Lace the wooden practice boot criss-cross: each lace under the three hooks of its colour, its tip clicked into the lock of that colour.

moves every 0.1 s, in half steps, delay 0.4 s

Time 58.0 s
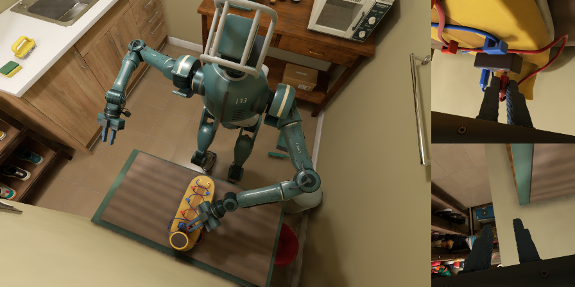C564 R378718355472567431593500462028e407681466 L477732263423548458548499412011e589685301

L503538503506500493500
L503536503506500493500
L503528503
L503518501504500494500
L501508502503500497500
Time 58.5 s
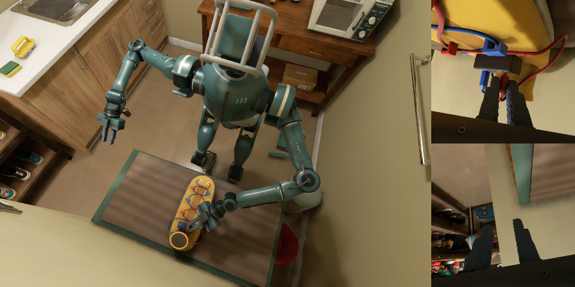C564 R378718355472567431593500462028e407681466 L477733263423548458548499412011e589686301

L501502502
L498496501501500497500
L498494501
hold
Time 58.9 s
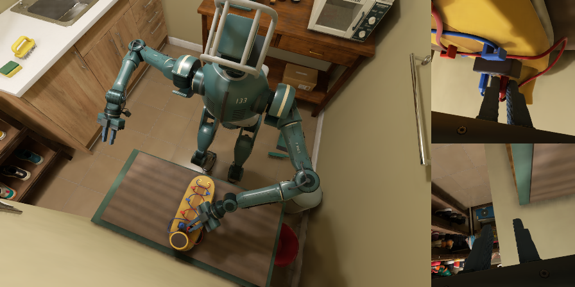C564 R378718355472567431593500462028e407681466 L477734262423548458548500412011e589686301

hold
L501494502499500503517
hold
hold
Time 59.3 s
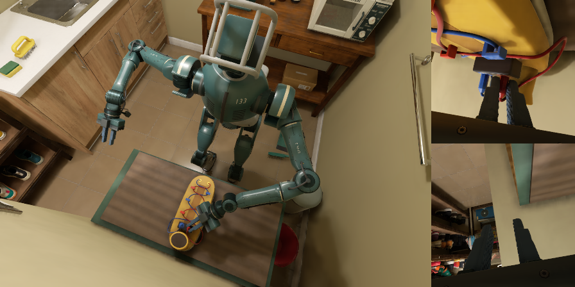C564 R378718355472567431593500462028e407681466 L477734262424550458548500412011e588684301

L502502499
hold
L500502500
L503498503
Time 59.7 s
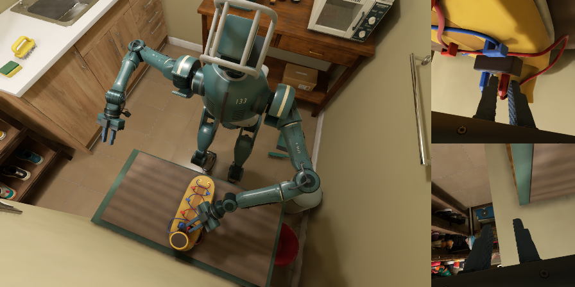C564 R378718355472567431593500462028e407681466 L476733263423549458548500412020e589684301

L511494507
L524484512
L538474520
L550464526
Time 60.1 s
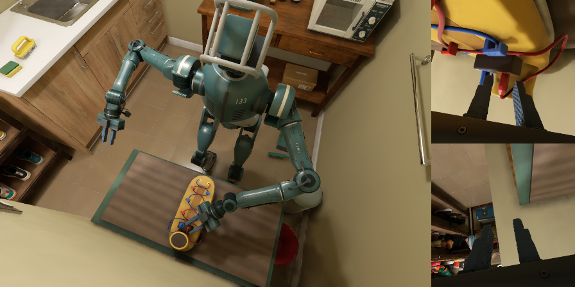C564 R378718355472567431593500462028e407681466 L477733263423549458548500412028e589684301

L559456531
L565446535
L567438536
L557444532
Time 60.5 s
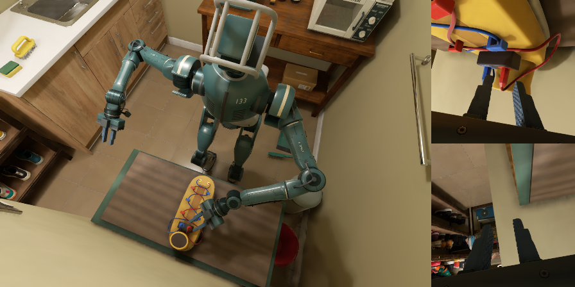C564 R378718355472567431593500462028e407681466 L482729265423549458548500412028e595682302

L541458523
L524476512
L508490505
hold
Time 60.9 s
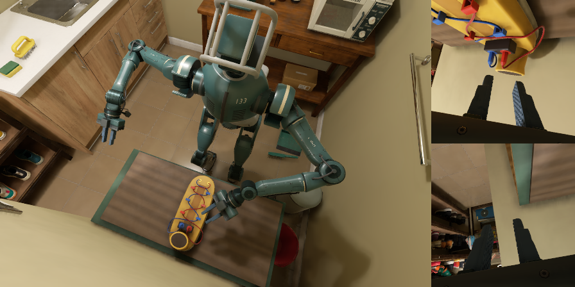C564 R378718355472567431593500462028e407681466 L495718273423549458548500412028e610675307

hold
hold
hold
hold
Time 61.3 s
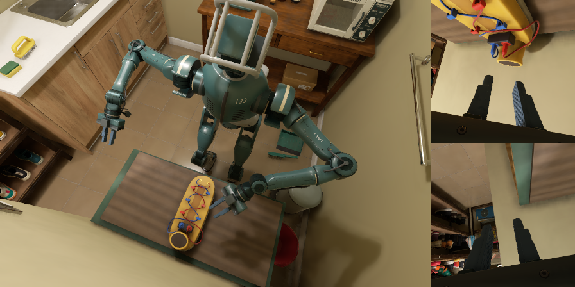C564 R378718355472567431593500462028e407681466 L502712276423549458548500412028e616671311

hold
hold
hold
hold
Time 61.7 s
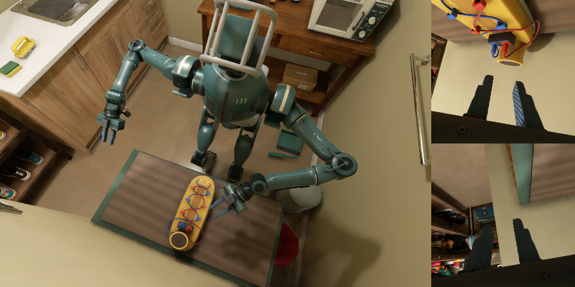C564 R378718355472567431593500462028e407681466 L501712276423549458548500412028e616671311

hold
hold
hold
hold
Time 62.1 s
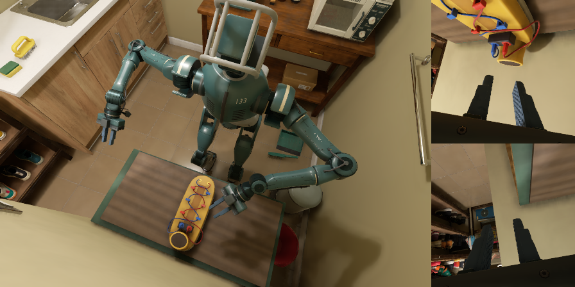C564 R378718355472567431593500462028e407681466 L501712276423549458548500412028e616671311

done
